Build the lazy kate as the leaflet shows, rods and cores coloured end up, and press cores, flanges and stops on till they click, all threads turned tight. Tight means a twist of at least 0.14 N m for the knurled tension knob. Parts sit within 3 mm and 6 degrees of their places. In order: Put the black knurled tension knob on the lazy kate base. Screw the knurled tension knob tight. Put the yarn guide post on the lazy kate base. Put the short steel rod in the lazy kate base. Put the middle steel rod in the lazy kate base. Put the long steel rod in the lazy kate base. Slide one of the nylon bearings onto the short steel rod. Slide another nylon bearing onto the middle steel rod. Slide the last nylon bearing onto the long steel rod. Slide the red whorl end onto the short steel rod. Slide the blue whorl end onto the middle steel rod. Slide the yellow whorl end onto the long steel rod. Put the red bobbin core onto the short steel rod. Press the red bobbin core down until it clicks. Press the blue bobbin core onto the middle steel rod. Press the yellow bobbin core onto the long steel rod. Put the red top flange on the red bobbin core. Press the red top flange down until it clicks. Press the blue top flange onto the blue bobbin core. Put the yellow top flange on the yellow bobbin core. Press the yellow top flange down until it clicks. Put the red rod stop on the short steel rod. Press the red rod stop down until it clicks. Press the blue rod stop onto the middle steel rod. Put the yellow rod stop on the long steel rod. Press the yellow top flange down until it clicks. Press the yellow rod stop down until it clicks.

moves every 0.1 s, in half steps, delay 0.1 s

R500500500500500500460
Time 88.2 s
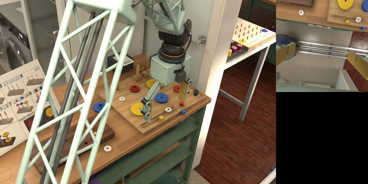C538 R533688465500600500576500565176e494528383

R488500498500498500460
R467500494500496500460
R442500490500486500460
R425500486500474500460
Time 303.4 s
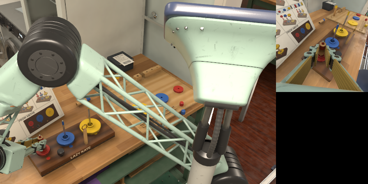C538 R409725451528557577594500466020e456583390

R500512500
hold
hold
R500508502
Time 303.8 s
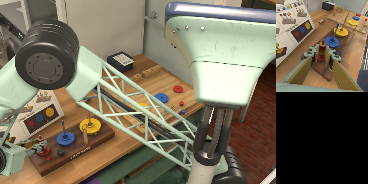C538 R409726450528555578594500466020e455584389

R500504502
R497502507
R495502507
R494504503
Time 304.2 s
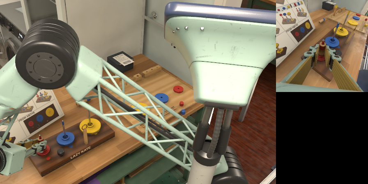C538 R409726451528557577594500466020e455583390

R495504495
R499504492
R505502491
R509498495
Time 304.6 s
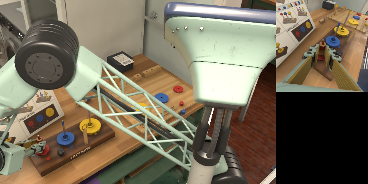C538 R409726450528557577594500466020e455583389

R510498499
R509500505
R507500507
R503500510
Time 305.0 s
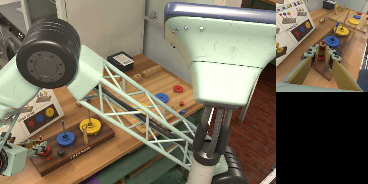C538 R410726450526557578594501467020e456582390

R499500508
R493500507
R492502503
R497504496
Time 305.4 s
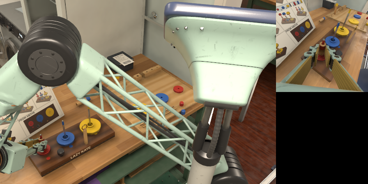C538 R409726452528558577594500466020e456583391

R501504494
R503504495
R502504498
hold
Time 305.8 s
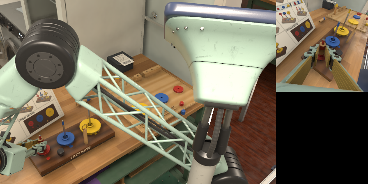C538 R409727451528557577594500466020e455583390

hold
R500504502
R500506502
R500508502
R501510504
